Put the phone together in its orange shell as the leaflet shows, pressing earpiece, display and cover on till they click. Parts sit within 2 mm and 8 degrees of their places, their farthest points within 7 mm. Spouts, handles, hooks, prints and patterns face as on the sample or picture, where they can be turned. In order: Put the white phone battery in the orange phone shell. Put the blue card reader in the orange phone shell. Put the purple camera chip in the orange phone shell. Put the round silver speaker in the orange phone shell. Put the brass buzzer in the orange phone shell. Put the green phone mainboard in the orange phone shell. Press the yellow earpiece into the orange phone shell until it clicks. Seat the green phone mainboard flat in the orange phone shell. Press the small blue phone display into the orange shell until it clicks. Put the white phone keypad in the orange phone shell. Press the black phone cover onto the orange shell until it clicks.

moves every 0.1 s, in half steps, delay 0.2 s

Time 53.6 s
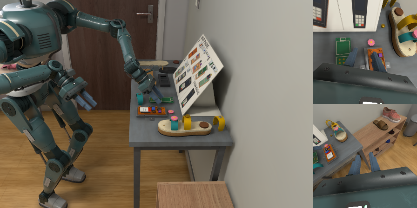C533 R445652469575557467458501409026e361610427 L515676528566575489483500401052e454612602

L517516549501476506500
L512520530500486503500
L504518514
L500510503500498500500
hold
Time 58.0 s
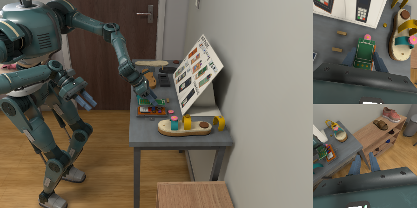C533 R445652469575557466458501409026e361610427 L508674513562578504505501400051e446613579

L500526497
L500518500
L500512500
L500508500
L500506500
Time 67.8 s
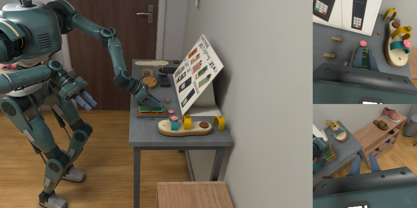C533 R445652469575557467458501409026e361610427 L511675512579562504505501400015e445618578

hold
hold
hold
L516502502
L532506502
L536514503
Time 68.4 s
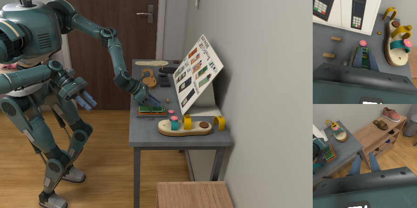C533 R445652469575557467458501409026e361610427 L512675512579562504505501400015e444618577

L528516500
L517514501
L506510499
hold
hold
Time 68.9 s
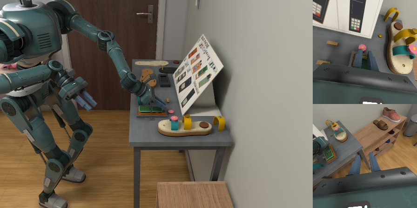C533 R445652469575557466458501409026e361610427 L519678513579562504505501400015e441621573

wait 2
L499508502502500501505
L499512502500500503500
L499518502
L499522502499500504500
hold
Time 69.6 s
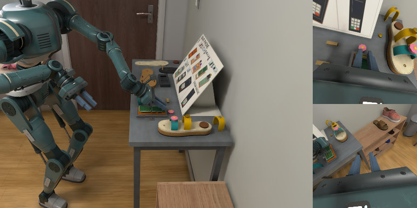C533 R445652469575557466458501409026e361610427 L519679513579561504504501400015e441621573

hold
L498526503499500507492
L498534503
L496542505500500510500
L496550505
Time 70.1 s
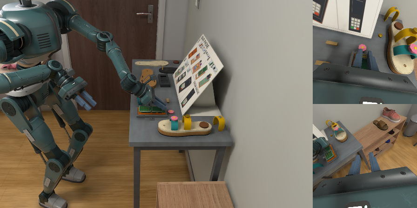C533 R445652469575557466458501409026e361610427 L519679513579561504504500400015e441622573

L495558506500500513500
L495562506
hold
hold
L495554506
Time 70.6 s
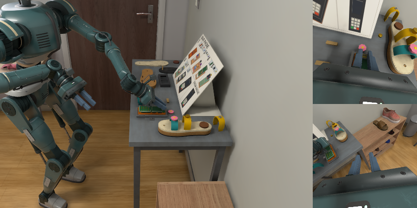C533 R444651469575556466458501409026e361610427 L519679513579561504504500400015e440622572

L496544505500498510500
L498530503499498507500
L499516502501500506500
L500508500500500503500
L500504500500500500510
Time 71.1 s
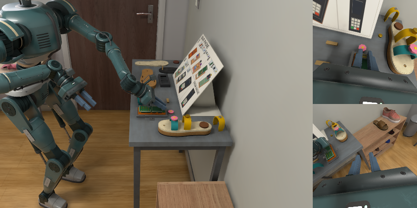C533 R445652469575557467458501409026e361610427 L519679513579561504505500400015e441622573

L500502500500500500505
hold
hold
hold
hold
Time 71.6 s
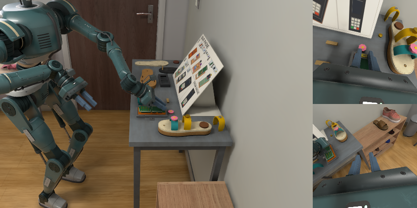C533 R445652469575557467458501409026e361610427 L519679513579561504504501400020e441621573

L500490500
L499480502
L495472509
L490472523
L478480547499502502500
L467488571499504502527
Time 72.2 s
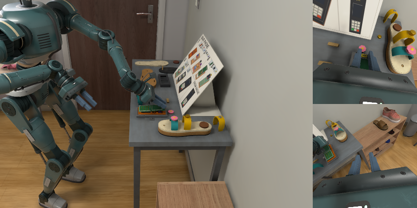C533 R445652469575557467458501409026e361610427 L518675514579561504504501400020e445618578

L456492590500504500500e543468613
L450492598
L449492603502504501500
L450496606502504501500
L451508604500504500500
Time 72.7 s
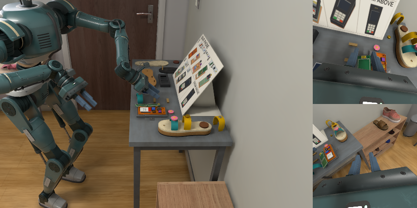C533 R445652469575557467459501409026e361610427 L508671534579561501502500400046e454610607

L452522600500504500500e495494593
L459540580
L472548557502502501500
L485542532
L494524513
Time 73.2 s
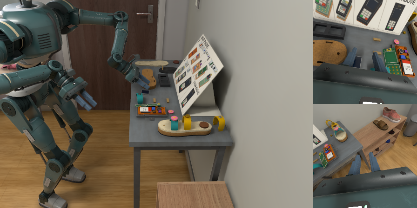C533 R445652469575557467459501409026e361610427 L497674557579561498498500400047e454609626

L499512502
hold
hold
hold
hold
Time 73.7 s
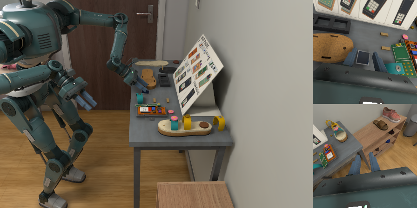C533 R445652469575557467458501409026e361610427 L494681561578562498497501400047e453612629

L500494500501500506500
L502486501500500513500
L501474498500502523500
L502466494501506531500
L504462482502516532500
L503468474502526527470
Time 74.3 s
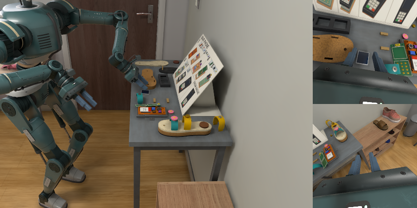C533 R445652469575557467458501409026e361610427 L495676561568573498496501400047e453607632

L502480468501532518500e498474506
L503492467501536511500e500480500
L503498464502540504500
L503500464500540500500
L501502463500538500500
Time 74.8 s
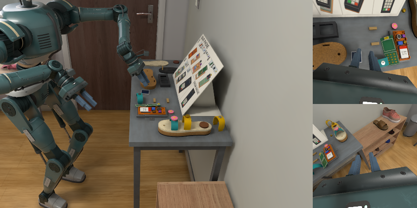C533 R445652469575557466458501409026e361610427 L496671553553582482467500406017e453601633

L503500464500538500500
L501500463500540500500
L502500466500538500500
L500500464500538500500
Re500500500 L501500463500540500500e502494484
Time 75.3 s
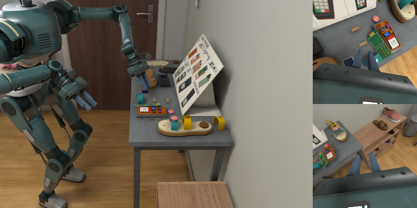C533 R445652469575557467458501409026e361610427 L496671543544583465437500423017e453601631

L500500464500540500500
L502500466500540500500
L500500464499540502500
L500500464500538500500
L499502466498538499500
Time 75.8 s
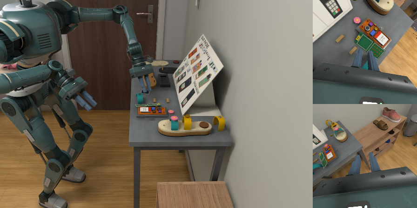C533 R445652469575557467458501409026e361610427 L496672535530583453415500447017e454601628

L499506466496540499500
L501516470490536497500
L501524476481530495500
L500532484475520493500
L501532496475510493500
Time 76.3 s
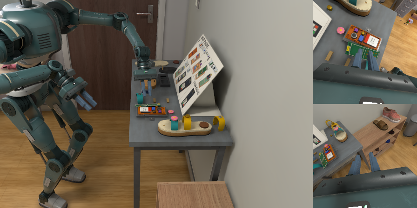C533 R445652469575557467458501409026e361610427 L496674526513580441403499477017e454609623

L500522500481504495500
L502512501490500497500
L500504500496500499500
hold
hold
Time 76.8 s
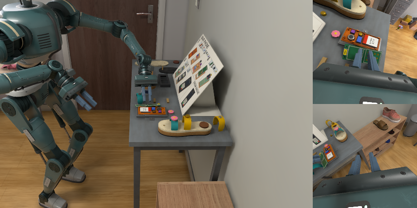C533 R445652469575557467458501409026e361610427 L496679525512569428401500484017e452621626

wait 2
L500506500
L500512497498500499500
L500516497
L500518497498500499500
L501516496498500499500
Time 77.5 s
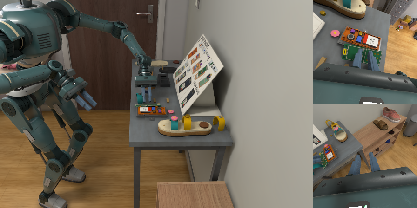C533 R445652469575557467458501409026e361610427 L496681524512568427401500484017e451623626

L501512496
hold
L500504500
L500504500500500500497
hold
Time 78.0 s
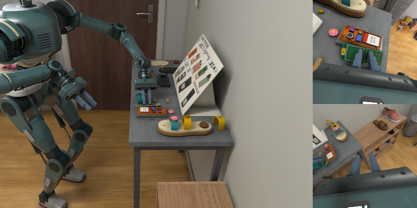C533 R445652469575557467458501409026e361610427 L496683523512567427401500484017e451625625

L500504500500500500497
L500502500
L500502500500500500497
hold
hold
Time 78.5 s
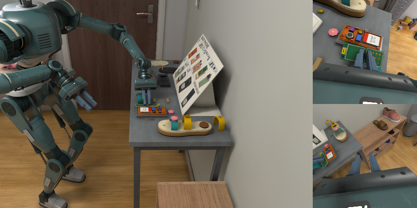C533 R445652469575557467458501409026e361610427 L496683523512567426401500484009e451625625

hold
L500502500502500501497
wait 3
L501496498
L500490497
L501480496
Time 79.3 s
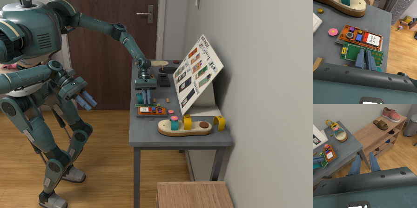C533 R445652469575557467458501409026e361610427 L496684524512567427401500484008e451625625

L502476494503502500500
L506478492513502500500
L510484490522504502500
L514486488530504504500
L516490490536506503500
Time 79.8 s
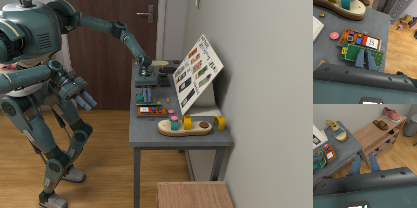C533 R445652469575557466458501409026e361610427 L497679522511571431401501485008e453619621

L516492490534506502500
L513494493529504502500
L508494496519502502500
L504496498510502500500
L503500500
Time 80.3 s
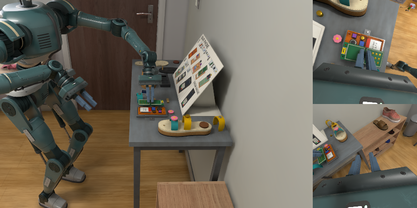C533 R445652469575557466458501409026e361610427 L501677520506588453401502490008e454612605

hold
hold
hold
hold
L501500483
L502502466
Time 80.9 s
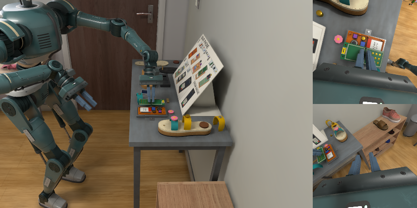C533 R445652469575557467458501409026e361610427 L502677520506589455400502491008e454612603

L503508451
L504514452
L503516467
L501512486
L501510498
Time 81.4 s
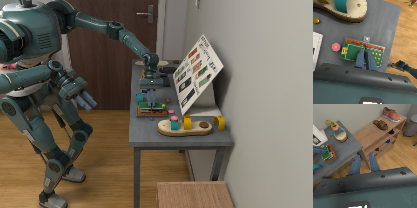C533 R445652469575557466458501409026e361610427 L502679510506589455400502491008e451615590

L499508502
hold
hold
hold
L500504500500500500507
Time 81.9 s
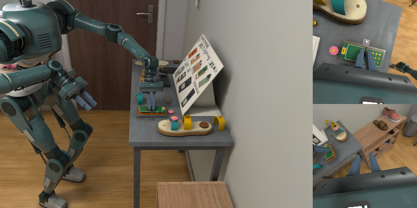C533 R445652469575557467458501409026e361610427 L502680509506589455400502491008e450615590

hold
hold
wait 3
L497492500
L494480501
L496462505500496500500
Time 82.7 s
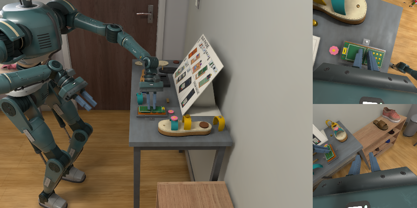C533 R445652469575557467458501409026e361610427 L502680510506589454400502491015e450615590

R502500501500500500522 L495454516498492499500
R505500507 L495460539496484499500
R509500517500498500500 L492474562493474499500e519460602
R524500544500494500500 L489482578490468500500e512456614
R539500569500490500500 L487484584488464498500
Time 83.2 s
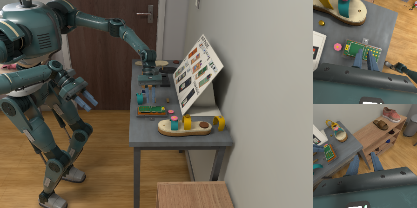C533 R445652469575557467458501409040e362610427 L501672513510588454401503485015e454609600

R550502588500488503500 L486484586490464497500
R554504593500488503500 L487486587490464497500
R555502597502488501500e603514556 L487486587490464497500
R554502599502488501500e597508561 L487488587491462495500
R554502599500486500500e589506568 L487486587491462495500
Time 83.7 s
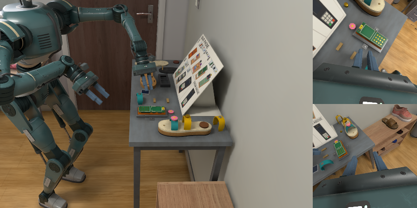C533 R457653490577558474467501406048e388615437 L498667537529583452412503452015e453596632

R555502597500486500500e577508566 L486486586491464495500
R555502597502486501500e571506571 L486486588492462494500
R554502599502488501500 L486486588493462492500
R554502599500488503500 L485486587492462491500
R554504599499486502500 L485486587492464491500
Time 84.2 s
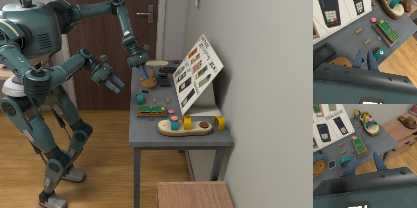C533 R471653516579559483478501402048e408617455 L494663560549577459434502425015e444596653

R554508596500486500500 L486488588493464492500
R554518593502486501500e538506578 L486486588496464492500
R553538591502488501500e532510579 L483488589497462490500
R547556586500488500500e525520581 L485486587496462489500
R542572579500490500500e520512577 L485488587496462489500
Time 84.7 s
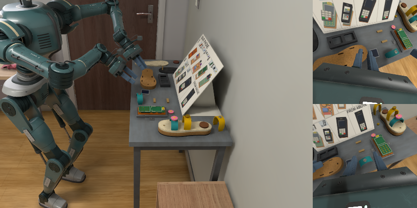C533 R484655539579560491488501401048e418618472 L490660581565571471458501409015e434600666

R540578572502490501500e518504578 L483486589497464490500
R531574555502492501500e512504566 L483486589497464490500
R520568536500494500500e503516548 L483486586499464489500
R510548516 L484488579500466490500
R505526504 L487490568502470491500
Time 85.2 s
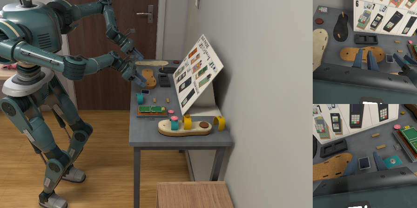C533 R496674559579561498497501400048e423622495 L486656607578562495494500400015e419603679

R500510500 L493492548502480494500
L496496525500490497500
L498500509500496500500
hold
L500500500
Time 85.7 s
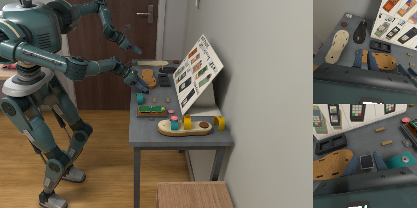C533 R497679561579561499498501400048e423624497 L483653619581558510512500401015e414603682

hold
hold
R500504500
R500512500e502494504
R500520500e502492507
R500522500e501496508
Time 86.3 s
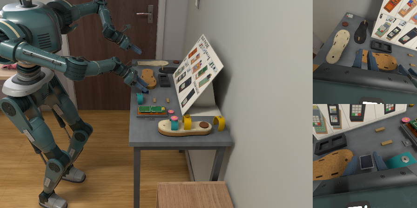C533 R497680561579561499498501400048e423624497 L483653619581558511513501401015e414604682

R499520502502500501500e499504507
R500512500e499502502
R500504500
hold
R499500502500500500496
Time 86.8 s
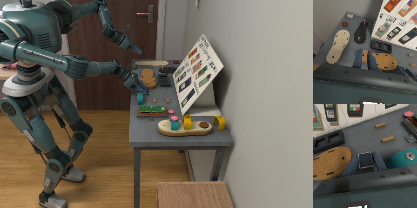C533 R497684561579561499498501400048e423623498 L483653619581558511513501401015e414603682

hold
R500500500500500500496
hold
R500500500500500500496
hold
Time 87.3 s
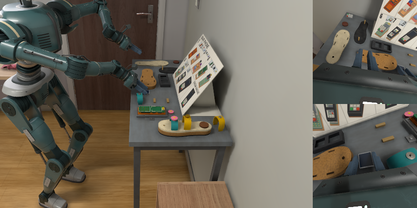C533 R497684561579561499498501400040e423623498 L483653619581558511513501401015e414603682

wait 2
R500486500
R501466498
R503440490
R509422476500498500500
R518426448
R526448421500496500500
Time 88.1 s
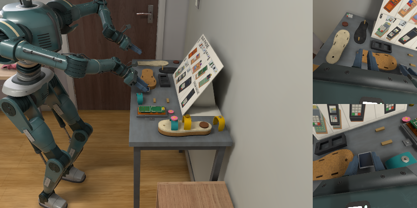C533 R497677560579561499498501400040e424620496 L483653619581558511513500401015e414603682

R531478402500496500500e487470423
R535500395500496500500
R535512395500496500500
R533516394500496500500
R532518395500494500500e477500446
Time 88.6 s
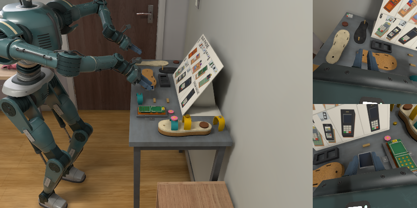C533 R504666537579561502501501400040e421611475 L483654619581558511513500401015e414604682

R530518404e476496453
R524520427500496500500e485502473
R514522453
R507518478
R502512491
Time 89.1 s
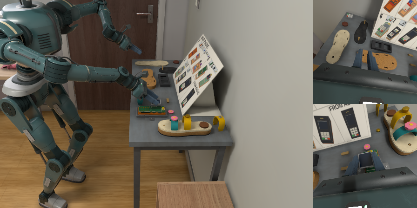C533 R512671514579561505505502400040e416612465 L483653619581558511513501401015e414603682

hold
hold
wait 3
R499504502
R499508502
R500512500
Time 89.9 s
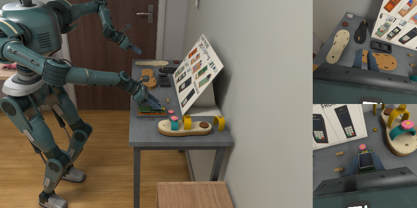C533 R513673512579561505505501400040e415613465 L483653619581558511513501401015e414603682

R502512501
R502510501
R500508500
hold
hold
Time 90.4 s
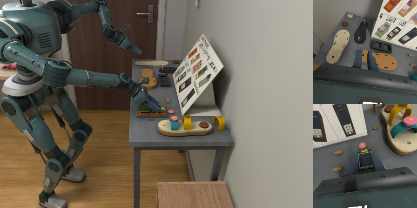C533 R513676512579561505505501400040e415615465 L483653619581558511513500401015e414603682

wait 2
R498508499499500502505
R498512499
R498518499500500503500
R498520499
R497522500499500504500
hold
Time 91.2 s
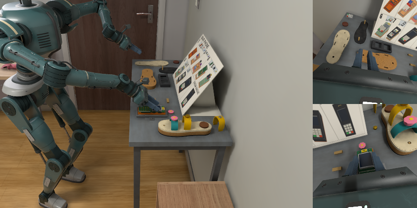C533 R513676512579560505506501400040e415615465 L483653619581558511513500401015e414603682

hold
R498512499500500503500
R500502500500500500500
hold
R498502499
hold
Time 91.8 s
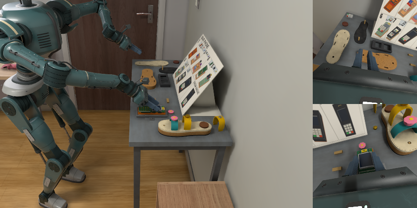C533 R513676512579561505506501400040e415615465 L483654619581558511513500401015e414603682

hold
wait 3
R500508500500500503492
R500514500
R498520499499500504500
R497528498501500506500e505504507
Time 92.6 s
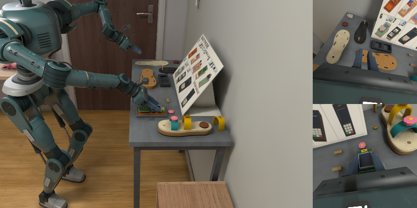C533 R512676512579561505506501400040e415615465 L483653619581558511513500401015e414603682

R496536499499500507500e505506509
R494544498501500508500e504512508
R494548498
R492552497501502511500
hold
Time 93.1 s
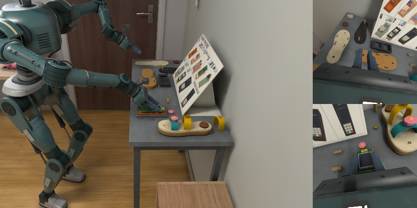C533 R512676512579561505506501400040e416615466 L482653620581558511513500401015e414603682

hold
R494544498501502508500
R494534498502502507500
R497522498502500504500
R498510499502500501500
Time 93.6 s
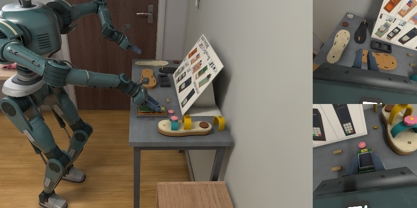C533 R512676512579561505506500400040e416615466 L483653620581558511513500401015e414604682

R500504500502502501500
R500500500500502500513
R500500500500500500500
hold
hold
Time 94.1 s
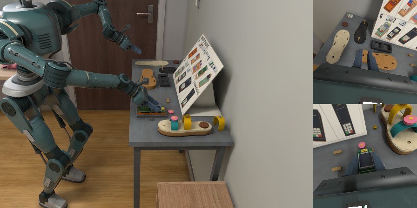C533 R512676512579561505505501400046e415615465 L483653619581558511513501401015e414604682

hold
hold
R500490500 L500502500500502500500
R498480499 L501502498500508500500
R493472492500502500500 L504504495500518500500
R485472480500506500500e491478480 L505506491500528500538
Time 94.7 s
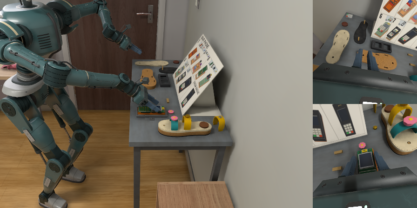C533 R512674512579561505506501400053e415614464 L483654619581558509511501401015e413604683

R465476457501514498500e477482461 L505508491500534500500
R444480435501520498500e460484441 L506508489499538502500
R431484420501522498500e448488431 L504508488500540503500
R427482414498524499500 L504506488500540500500
R427480412498526499500 L506506489500538500500
